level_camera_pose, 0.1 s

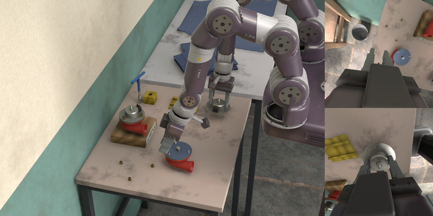R 196 1197 1674, -6 100 3, 94 7 -33, 54. L -22 1065 1254, -37 93 6, 14 0 99, 27. Base. Camera 1269, -2 59 81, 100 3 0
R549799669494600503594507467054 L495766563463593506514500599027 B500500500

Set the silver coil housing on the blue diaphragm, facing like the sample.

R543796661484599504599515503045 L494766563
